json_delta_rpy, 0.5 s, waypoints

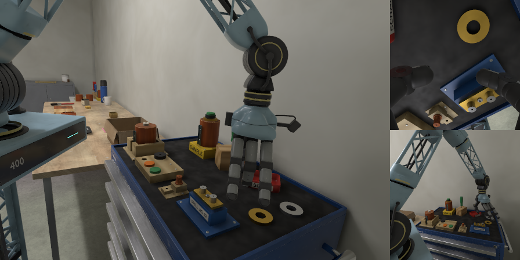R 669 37 89, -2 -3 -100, -13 -99 3, 53, tips 0 -39 163, 30 125 156, 0 37 165, -30 125 157. Camera 556 -480 339, -3 96 -27, 100 5 7

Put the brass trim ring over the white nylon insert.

{"arm": {"position": {"x": 39.5, "y": -40.7, "z": -38.1}, "rotation": {"roll": -0.5, "pitch": -0.7, "yaw": -6.3}, "thumb": {"thumb_x": 0.0, "thumb_y": -0.1, "thumb_z": -0.1}, "index": {"index_x": 0.0, "index_y": -0.4, "index_z": -0.4}, "middle": {"middle_x": 0.0, "middle_y": 0.1, "middle_z": 0.1}, "ring": {"ring_x": 0.0, "ring_y": 0.3, "ring_z": 0.2}}}
